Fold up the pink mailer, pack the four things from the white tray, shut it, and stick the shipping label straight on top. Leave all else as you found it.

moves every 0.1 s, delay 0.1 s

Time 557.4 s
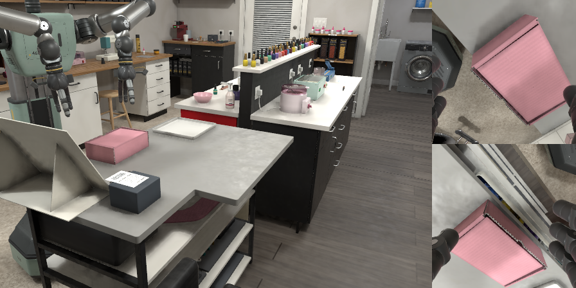C521 R357601591519598503459505591084t500448645i523551647m500550646r477551647e280506559 L406602635504598482548483414115t500567646i523435647m500435647r477436647e414506717

R535501504510510487500t500506500i500489500m500488500r500489500 L511497513496484504500t500492500i500511500m500511500r500511500
R534499503510510487500t500505500i500489500m500488500r500488500 L510498513496484504500t500493500i500511500m500511500r500511500
R533498500510511487500t500506500i500488500m500488500r500488500e498516495 L510498513496484503500t500494499i500511500m500511500r500511500
R532497499510512487500t500507500i500488500m500488500r500488500 L510497514496483503500t500494499i500511500m500511500r500511500
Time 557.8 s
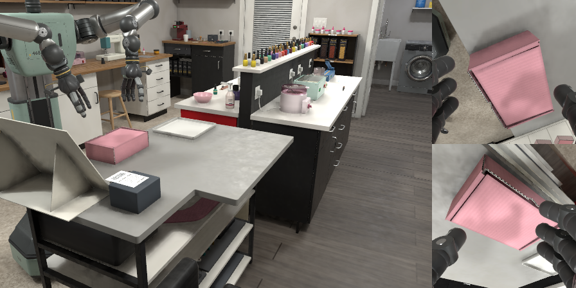C521 R372601591538592513474497597064t500454645i523539647m500536646r477538647e279513556 L411601640504597477568481430093t500559646i523448647m500448647r477448647e415509727

R530495498510512488500t500508500i500488500m500489500r500488500 L510497514496484504500t500493499i500511500m500511500r500511500
R529494496510512489500t500510500i500490500m500495500r500495500 L510497514496484504500t500492500i500512500m500511500r500511500
R529494495510512489500t500511500i500494500m500495500r500494500 L510498513496484504500t500491500i500512500m500511500r500511500
R528494494510512489500t500512500i500496500 L509498512496485503500t500490500i500511500m500511500r500511500e499505517
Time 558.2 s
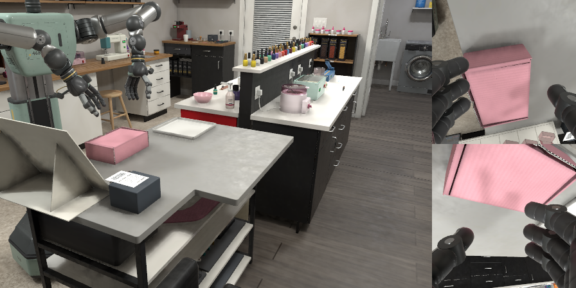C521 R388599589557580517492484598043t500465645i523526647m500526646r477527647e278521554 L416600646504596472586482452070t500550645i523463647m500463647r477463647e416513737

R526493492510512490500t500502500m500499500r500498500 L505498508498490502500t500489500i500505500m500505500r500505500e499501509
R525492490511513490500t500508498i500494499m500495499r500493499 Lt500490500i500504500m500505500r500505500e500500502
R524493488511513490500t500502500i500499500m500499500r500499500 Lt500490500
R522494487510513491500t500505500 Lt500490500
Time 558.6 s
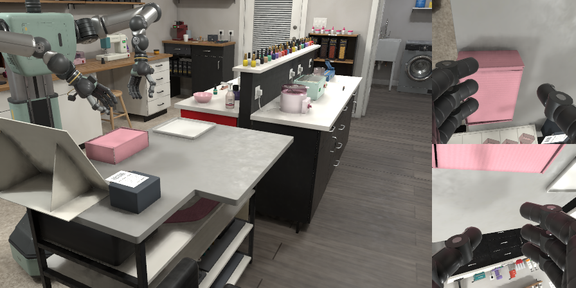C521 R398596585569570517506471595035t500471644i523522647m500523646r477523647e277528553 L417600648505596471589483458055t500540645i523468647m500468647r477468647e415513741

R521494487510513492500t500504499i500499499m500499500r500499499 Lt500495499i500504499m500504499r500504499
R520493486510514491500t500510497i500496498m500496499r500495498e503513500 Lt500499500i500501500m500501500r500500499
R519494485510514491500t500502500i500501500m500501500r500501500 Lt500498500
R517495483510514492500 Lt500498500i500499500m500499500
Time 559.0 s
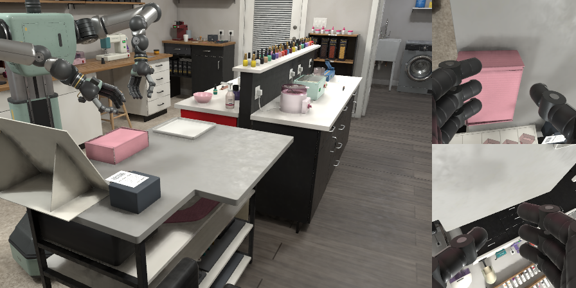C521 R409594577581557511522453586028t500476643i523522646m500522646r477522646e278534553 L417600648505596471589483458048t500535645i523469647m500470647r477469646e415513740

R516496482511514493500t500497502
R515496481510514492500 Lt500498500
R513497480510514492500i500501500
R511498479510514493500
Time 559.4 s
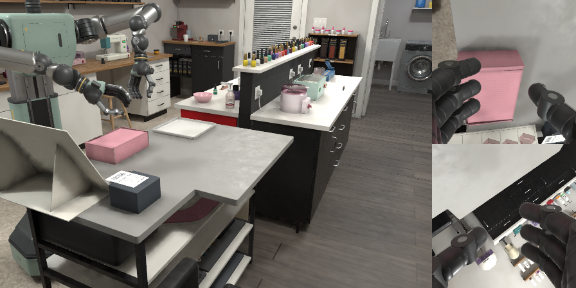C521 R415592568588547501532438571032t500474645i523524647m500524646r477524647e278541553 L417600647505596471589483458046t500533645i523469647m500469647r477469646e415513740

R510499478510514493500
R509501478510515493500e503513502
R507502476510515493500
R505502476510515493500
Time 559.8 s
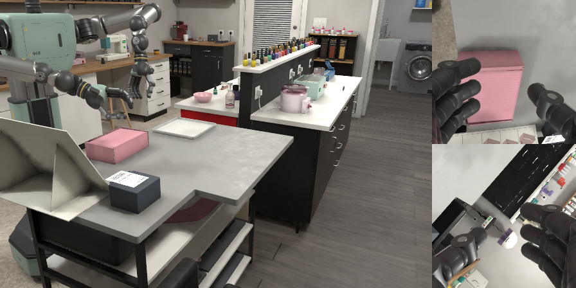C521 R419593559591540490539426555032t500474645i523524647m500524646r477524647e279546553 L417600647505596471589483458046t500533645i523469647m500469647r477469646e415513740

R502504475510515494500
R500505476509515494500
R499507475509515494500
R498509475510515494500
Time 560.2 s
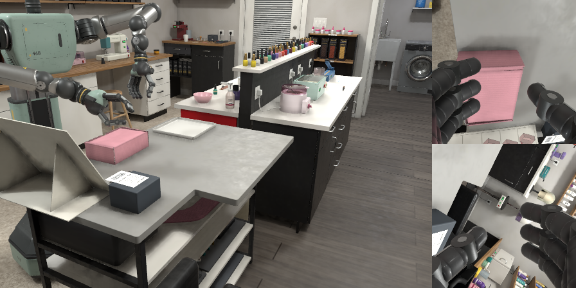C521 R420596548590534474542416535032t500474645i523524647m500524646r477524647e280553555 L417600647505596471589483458046t500533645i523469647m500469647r477469646e415513740

R495509475510515494500e503513504
R493511476509515494500e503512504
R491512476508516494500
R489513475508516494500
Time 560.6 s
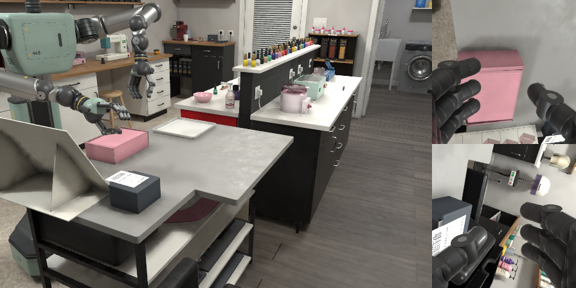C521 R417601536585531459539409513032t500474645i523524647m500524646r477524647e280559556 L417600647505596471589483458046t500533645i523469647m500469647r477469646e415513740

R487513475508516494500
R483515475509516494500
R481515476508516494500
R482514478507515495500e501510504
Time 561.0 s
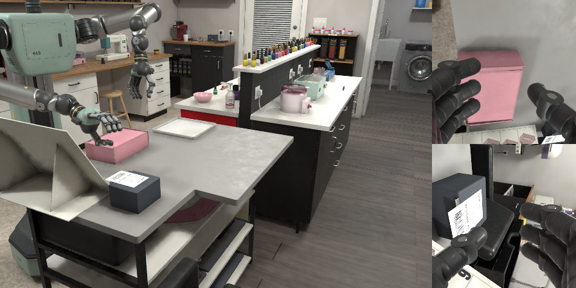C521 R409608524575530441530405490032t500474645i523524647m500524646r477524647e278566558 L417600647505596471589483458046t500533645i523469647m500469647r477469646e415513740

R489509487505510497500
R496502496
hold
hold
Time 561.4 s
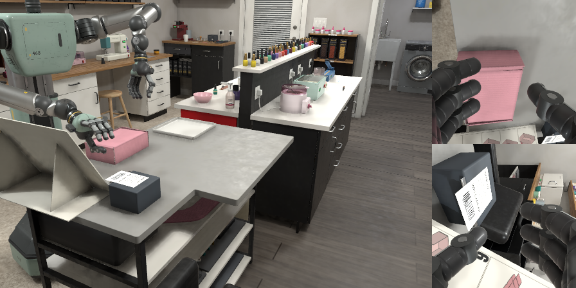C521 R407610521572531438528405486032t500474645i523524647m500524646r477524647e279567558 L417600647505596471589483458046t500533645i523469647m500469647r477469646e415513740

hold
hold
hold
R500498501
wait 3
R501516496
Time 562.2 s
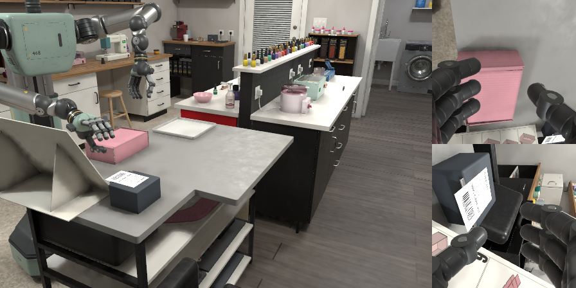C521 R408610521572531438528405486032t500474645i523524647m500524646r477524647e279567558 L417600647505596471589483458046t500533645i523469647m500469647r477469646e415513740

R504533492499501500500
R506540491
R506537490e522516516
R506531490e522513516
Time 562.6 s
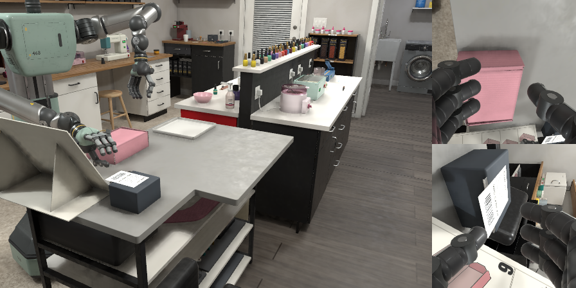C521 R410625517572531437528405486033t500474645i523524647m500524646r477524647e286573564 L417600647505596471589483458046t500533645i523469647m500469647r477469646e415513740

R508523490e523511516
R509513490
R511504488
R512499487
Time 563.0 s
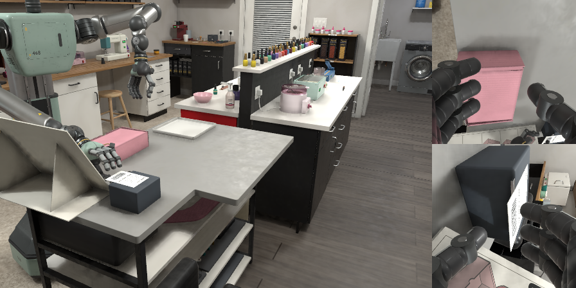C521 R415632512572530437528405486033t500474645i523524647m500524646r477524647e294577569 L417600647505596471589483458046t500533645i523469647m500469647r477469646e415513740

R511499488
R506499493
hold
hold
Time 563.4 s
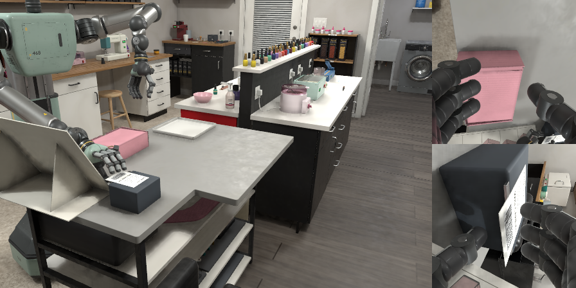C521 R418632508572531437528405486033t500474645i523524647m500524646r477524647e299577573 L417600647505596471589483458046t500533645i523469647m500469647r477469646e415513740

hold
hold
R499499500t500502500i500498500m500499500r500498500
Rt500505500i500495500m500496500r500495500
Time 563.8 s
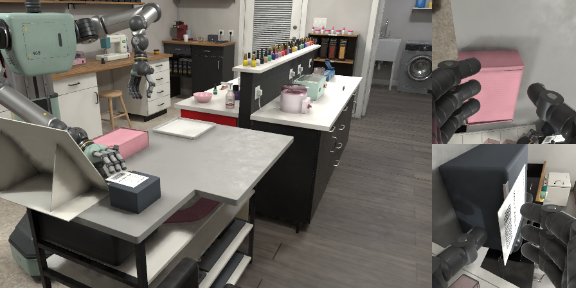C521 R418632508572531437528405486032t500474645i523524647m500524646r477524647e299577573 L417600647505596471589483458046t500533645i523469647m500469647r477469646e415513740

Rt500505500
Rt500505500i500495500m500496500r500495500
Rt500505500i500495500m500496500r500495500
Rt500505500i500495500m500496500r500495500
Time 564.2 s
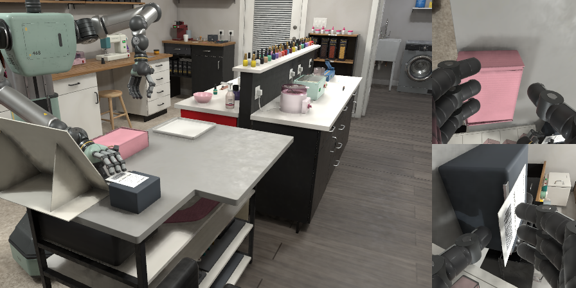C521 R418632508572531437528405486022t500479645i523519647m500519646r477519647e299577573 L417600647505596471589483458046t500533645i523469647m500469647r477469646e415513740

Rt500505500i500495500m500496500r500495500
Rt500505500i500495500m500496500r500495500
Rt500505500i500495500m500496500r500495500
Rt500505500i500495500m500496500r500495500
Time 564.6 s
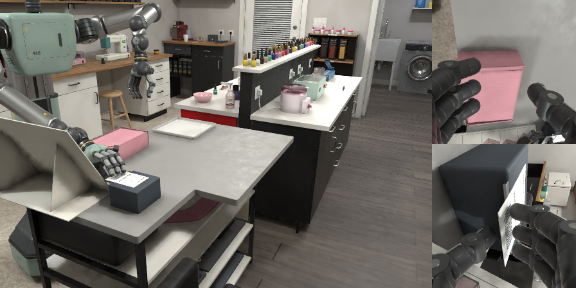C521 R418632508572531437528405486011t500485645i523512647m500514646r477512647e299577573 L417600647505596471589483458046t500533645i523469647m500469647r477469646e415513740

Rt500505500i500495500m500496500r500495500
Rt500505500i500499500m500496500r500495500
Rt500505500i500500499m500496501r500495500
Rt500505500i500501499m500496500r500495500
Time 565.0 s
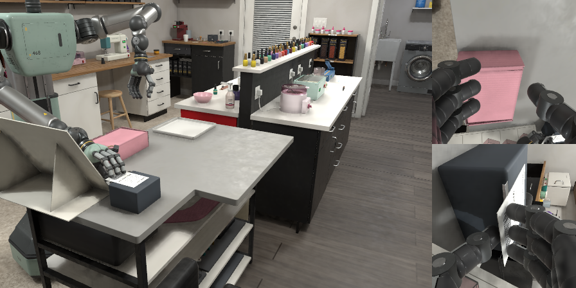C521 R418632508572530437528405486002t500491645i523512647m500510647r477507647e299577573 L417600648505596471589483458046t500533645i523469647m500469647r477469646e415513740

Rt500504500m500495500r500499500
Rt500501500m500499500r500498499
Rt500504498i500498499m500498499r500496498
Rt500508496i500496499m500496498r500494498
Rt500510494i500494498m500494497r500493497
R499498501
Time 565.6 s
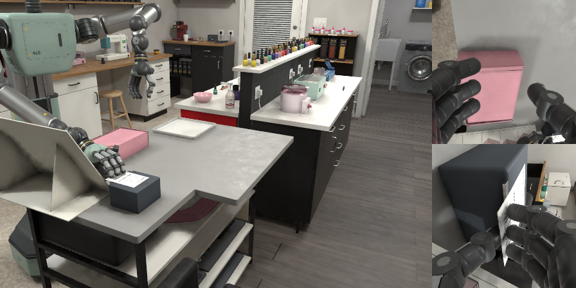C521 R418632508572530437528405486000t500493645i523511646m500509647r477507647e299577573 L417600647505596471589483458046t500533645i523469647m500469647r477469646e415513740

R501494500m500494498r500492497
R503489499t500509496i500496499r500493497
R504485498
R506483497i500497499
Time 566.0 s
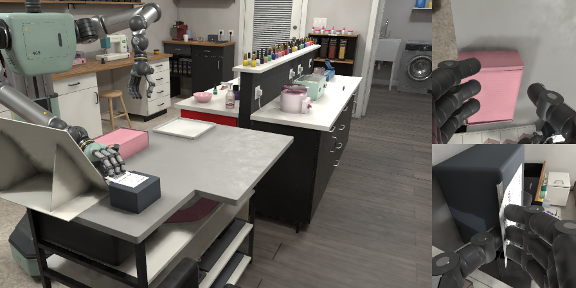C521 R419629508571531437528405486000t500494644i523507645m500507646r477506647e299575572 L417600648505596471589483458046t500533645i523469647m500469647r477469646e415513740

R507481497
R506479498
R503476498m500493497r500498500e502487494
R502471498
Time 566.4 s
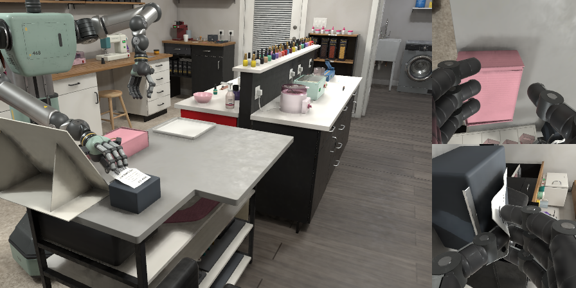C521 R422622507572531437528405486000t500496643i523506644m500509647r477501645e300571570 L417600647505596471589483458046t500533645i523469647m500469647r477469646e415513740

R500469499m500491496r500501500
R498466501
R496464505
R493461508e488482486
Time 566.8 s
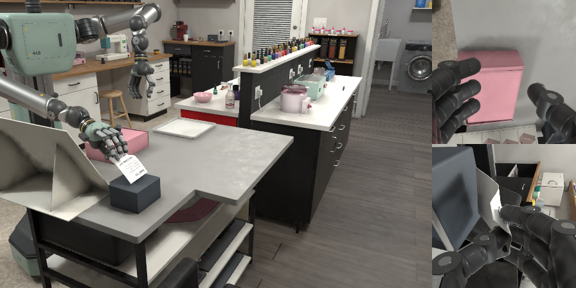C521 R422606507572530437528405486000t500496643i523506644m500509647r477502645e295565564 L417600647505596471589483458046t500533645i523469647m500469647r477469646e415513740

R490462513
R489462515
R493477511
R497491504
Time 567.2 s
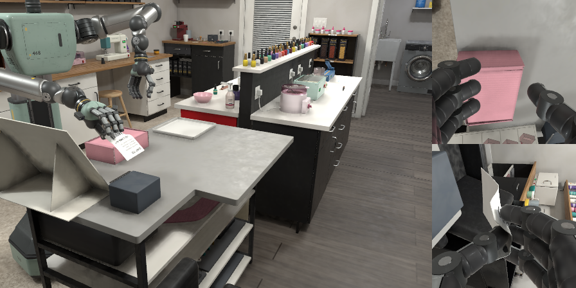C521 R419592512572530437528405486000t500496643i523506644m500509647r477503645e288559559 L417600648505596471589483458046t500533645i523469647m500469647r477469646e415513740

Rm500490495
hold
hold
hold
